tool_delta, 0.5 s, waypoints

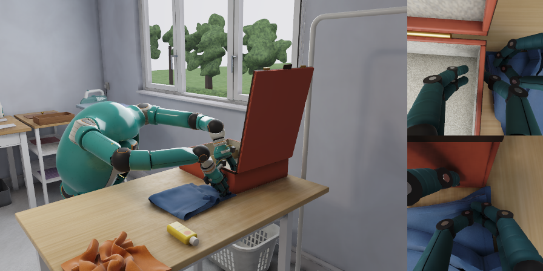R 75 604 1360, 39 86 33, 66 -1 -75, 0, tips 0 1 143, 12 1 145, -12 -1 142. L 106 557 1422, 24 93 -28, -78 2 -62, 24, tips 0 21 145, 12 -20 147, -12 -20 147. Base. Camera 624, 0 25 97, 100 1 0

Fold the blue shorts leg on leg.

R490496514501499500500t500521486i500482489m500486493 L501499501500500500488t500495500i500507500m500508500 B500500500
